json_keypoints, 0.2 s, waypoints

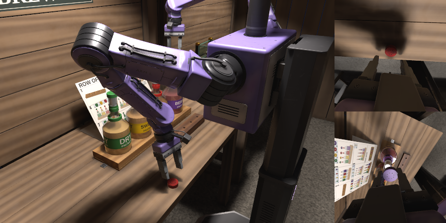R 503 -230 363, 0 0 -100, -86 -52 0, 40. L 207 223 68, -26 4 -97, -14 -99 0, 63. Base. Camera -190 795 671, 52 -72 -46, -81 -58 -1
{"right": {"points": [503.2, -229.9, 483.1, 528.6, -214.6, 363.0, 477.6, -245.4, 363.1]}, "left": {"points": [237.2, 218.3, 184.1, 200.9, 181.4, 68.1, 212.2, 263.9, 68.2]}, "base": [0.0, 0.0, 0.000]}

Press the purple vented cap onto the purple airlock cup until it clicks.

{"right": {"points": [506.1, -212.3, 463.0, 527.1, -199.4, 342.9, 484.9, -225.5, 343.0]}, "left": {"points": [237.6, 217.6, 184.3, 201.3, 180.8, 68.3, 212.7, 263.4, 68.5]}}
